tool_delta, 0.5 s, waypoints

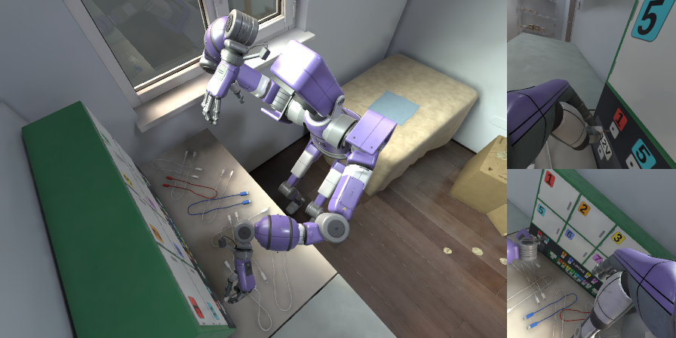R -116 517 550, 0 100 0, -70 0 -72, 96, tips 15 -12 123, 21 106 124, 4 106 125, -13 107 122. L -145 883 77, -58 66 -48, -60 5 80, 0, tips 15 -37 124, 16 -58 125, 6 -45 63, -10 -43 56. Base. Camera 1006, -6 84 54, 100 7 0

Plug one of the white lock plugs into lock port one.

L504502497501501488500t506469485i507531483m500500500r500500500
